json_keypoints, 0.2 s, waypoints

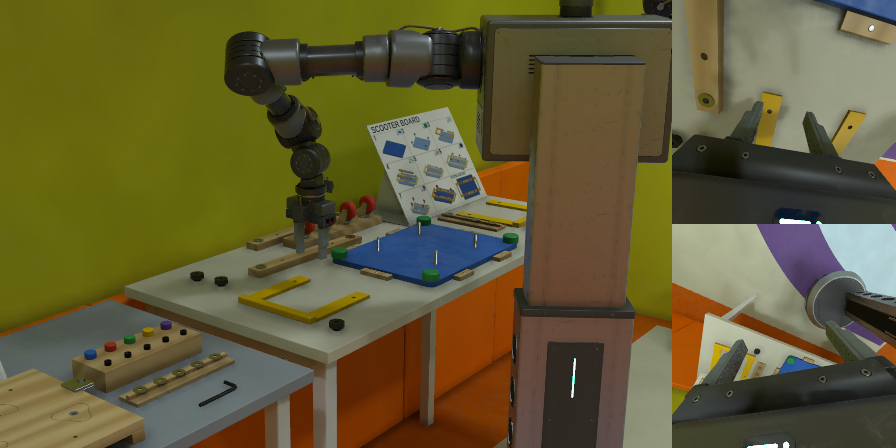R 461 -259 343, 0 0 -100, -100 -5 0, 110. L 187 533 76, 0 0 -100, -58 -81 0, 57. Base. Camera -1859 338 727, 96 7 -28, 7 -100 0
{"right": {"points": [460.5, -258.7, 462.6, 525.6, -255.5, 342.7, 395.8, -262.2, 342.5]}, "left": {"points": [187.8, 532.8, 196.0, 165.1, 502.0, 76.0, 209.6, 564.2, 76.0]}, "base": [0.0, 0.0, 0.000]}

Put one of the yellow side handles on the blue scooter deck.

{"right": {"points": [461.1, -259.0, 462.3, 526.2, -255.9, 342.4, 396.4, -262.5, 342.2]}, "left": {"points": [166.1, 568.8, 192.8, 143.5, 537.9, 72.8, 188.4, 599.9, 72.9]}}
